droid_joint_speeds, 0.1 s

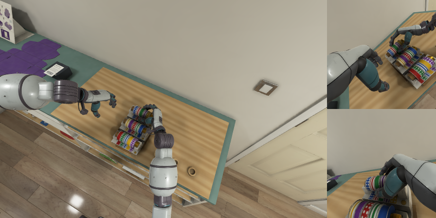R joints 37 16 -22 102 50 -41 33, 749 39 112, 15 85 -51, 97 -1 26, 52, tips 21 20 154, 30 92 155, 6 93 154. L joints 91 65 -74 129 55 -70 51, 610 199 214, 0 0 -100, -96 27 0, 74, tips 22 -11 153, 30 -104 155, 5 -105 155. Torso joints 510. Base. Camera 280 -222 944, 55 16 -82, 42 -90 10

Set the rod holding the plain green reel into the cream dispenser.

[-0.01, 0.00, -0.01, -0.02, 0.01, 0.02, -0.02, 0.69, 0.000, -0.019, 0.001, 0.000, 0.000, 0.000, 0.000, 0.000, 0.000, 0.00, 0.00, 0.00, 0.00, 0.00, 0.00, 0.00, 0.38, 0.000, 0.000, 0.000, 0.000, 0.000, 0.000, 0.000, 0.000, 0.000, 0.000, 0.000, 0.000, 0.00]
